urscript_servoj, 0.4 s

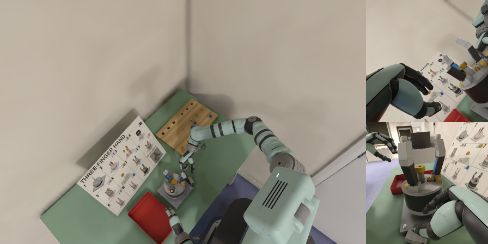R joints 49 53 -62 81 151 -65 -11, 427 -137 875, -60 47 -65, 62 78 -1, 13, tips 13 21 104, 13 57 105, 5 37 62. L joints 44 61 -85 140 -21 -77 119, 379 94 955, 62 -32 -72, -64 32 -70, 24, tips 13 -21 104, 18 -58 105, 4 -58 105. Torso joints 284. Base. Camera 196 250 2086, 30 -44 -85, -84 -54 -1
servoj([0.8487, 0.9330, -1.0821, 1.4127, 2.6333, -1.1404, -0.1972]) # right
rq_move(214) # right
set_thumb([0.013, 0.021, 0.104]) # right
set_index([0.013, 0.057, 0.105]) # right
set_middle([0.005, 0.037, 0.062]) # right
servoj([0.7652, 1.0728, -1.4819, 2.4502, -0.3689, -1.3446, 2.0825]) # left
rq_move(178) # left
set_thumb([0.013, -0.021, 0.104]) # left
set_index([0.018, -0.058, 0.105]) # left
set_middle([0.004, -0.058, 0.105]) # left
set_torso([0.284])
set_base([0.000, 0.000, 0.0000])

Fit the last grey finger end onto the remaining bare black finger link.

servoj([0.7567, 0.7965, -0.9733, 1.2563, 2.6156, -1.3349, -0.2073]) # right
servoj([0.7651, 1.0732, -1.4818, 2.4514, -0.3692, -1.3451, 2.0823]) # left
rq_move(179) # left
set_index([0.018, -0.058, 0.106]) # left
set_base([0.000, 0.000, 0.0003])
